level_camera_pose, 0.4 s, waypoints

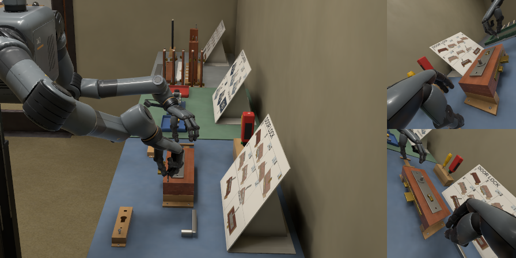R -62 688 1388, -1 100 0, 88 1 48, 2, tips 17 37 123, 24 56 124, 6 55 125, -13 40 64. L -15 737 1773, 17 93 -32, -75 33 57, 64, tips 17 -6 124, 27 -87 125, 6 -87 124, -13 -40 67. Base. Camera 826, 1 37 93, 100 -3 0
R484672597499600500588501548002t500500500i500500500m500500500r500500500 L496684693517593468425533557064t500500500i500500500m500500500r500500500 B500500500

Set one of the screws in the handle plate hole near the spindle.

R497670632500600500593500537000t500502500i500499500m500499500
